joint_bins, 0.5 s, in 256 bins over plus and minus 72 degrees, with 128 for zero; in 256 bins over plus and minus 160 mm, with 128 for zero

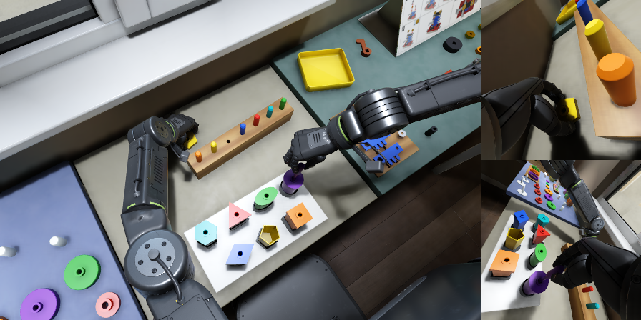R joints 103 55 -107 130 85 -44 18, 405 -84 939, -6 4 -100, 50 87 0, 8, tips 12 27 105, 20 48 106, 5 48 105, -8 35 50, -18 34 45. L joints 75 12 -97 35 119 -44 -51, 671 68 774, 0 0 -100, -51 86 0, 43, tips 13 -12 104, 20 -68 105, 5 -67 105, -8 -34 51, -18 -33 46. Torso joints 665. Base. Camera 300 172 1535, 29 -24 -93, -54 -84 5

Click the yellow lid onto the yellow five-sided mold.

122 127 121 127 115 135 132 0 128 128 128 128 128 128 128 128 128 128 128 128 128 128 128 128 128 128 129 128 128 129 89 128 128 128 128 128 128 128 128 128 128 128 127 128 127 127 127 128 128 128
